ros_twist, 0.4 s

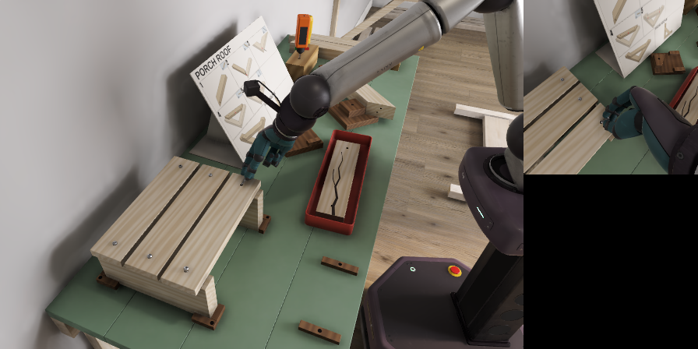R 666 46 148, 45 43 -79, 11 -90 -43, 0, tips 15 38 124, 24 54 125, 6 52 125, -10 41 62, -22 40 56. Base. Camera 608 679 721, 3 -74 -67, -100 -5 0

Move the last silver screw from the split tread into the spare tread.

twist: {linear: {x: 0.013, y: 0.013, z: 0.008}, angular: {x: -0.42, y: 0.45, z: 0.00}}
gripper: {position: 0.000}
thumb: {thumb_x: 0.000, thumb_y: 0.000, thumb_z: 0.000}
index: {index_x: 0.000, index_y: 0.000, index_z: 0.000}
middle: {middle_x: 0.000, middle_y: 0.000, middle_z: 0.000}
ring: {ring_x: 0.000, ring_y: 0.000, ring_z: 0.000}
little: {little_x: 0.000, little_y: 0.000, little_z: 0.000}
cmd_vel: {linear: {x: 0.000, y: 0.000}, angular: {z: 0.000}}
